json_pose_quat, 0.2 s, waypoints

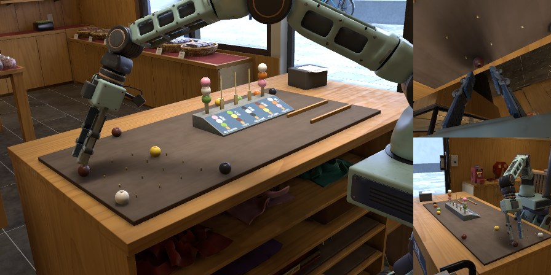R 604 502 75, 10 47 -88, -98 22 1, 41. Base. Camera -357 881 468, 73 -58 -35, -63 -77 -5
{"arm": {"position": [0.604, 0.502, 0.075], "rotation": [0.193, -0.605, 0.756, 0.158], "gripper": 0.041}, "base": [0.000, 0.000, 0.000]}

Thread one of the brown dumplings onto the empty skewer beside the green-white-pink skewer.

{"arm": {"position": [0.604, 0.501, 0.072]}}
